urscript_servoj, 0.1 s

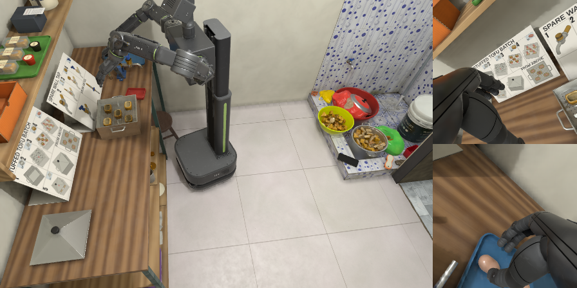R joints 95 88 -124 87 64 -29 43, 461 -575 50, 0 0 -100, 92 -39 0, 31, tips 13 17 104, 20 61 105, 6 61 105, -8 34 56, -18 33 50. L joints 151 39 -122 108 104 -70 62, 488 140 436, 0 0 -100, -100 0 0, 81, tips 13 10 103, 18 -89 104, 3 -90 105, -11 -90 102, -24 -88 86. Torso joints 740. Base. Camera 476 1242 1266, -25 -55 -80, -91 42 0
servoj([1.6572, 1.5274, -2.1615, 1.5232, 1.1139, -0.5040, 0.7507]) # right
rq_move(157) # right
set_thumb([0.013, 0.017, 0.104]) # right
set_index([0.020, 0.061, 0.105]) # right
set_middle([0.006, 0.061, 0.105]) # right
set_ring([-0.008, 0.034, 0.056]) # right
set_little([-0.018, 0.033, 0.050]) # right
servoj([2.6372, 0.6773, -2.1249, 1.8865, 1.8087, -1.2150, 1.0752]) # left
rq_move(0) # left
set_thumb([0.013, 0.010, 0.103]) # left
set_index([0.018, -0.089, 0.104]) # left
set_middle([0.003, -0.090, 0.105]) # left
set_ring([-0.011, -0.090, 0.102]) # left
set_little([-0.024, -0.088, 0.086]) # left
set_torso([0.740])
set_base([0.000, 0.000, 0.0000])

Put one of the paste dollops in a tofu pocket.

servoj([1.6189, 1.5017, -2.1846, 1.4822, 1.1350, -0.4234, 0.7112]) # right
rq_move(159) # right
set_thumb([0.013, 0.018, 0.104]) # right
set_index([0.020, 0.062, 0.105]) # right
set_middle([0.005, 0.062, 0.105]) # right
set_ring([-0.009, 0.034, 0.056]) # right
set_base([0.000, 0.000, 0.0002])
